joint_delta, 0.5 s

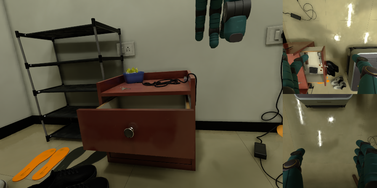R joints -11 75 3 89 -51 30 -31, 650 56 411, 0 0 -100, 0 100 0, 202, tips 0 -119 232, 37 116 235, 0 116 235, -37 116 235. L joints 30 58 -19 106 9 4 40, 450 543 357, -1 0 -100, -4 -100 0, 180, tips 0 107 232, 37 -164 207, 0 -102 235, -37 -164 207. Torso joints 109. Camera 358 139 313, -26 94 -22, 97 24 -8

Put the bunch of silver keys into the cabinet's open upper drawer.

L625484539496418487396466t500486499i500501500m500523500r500501500
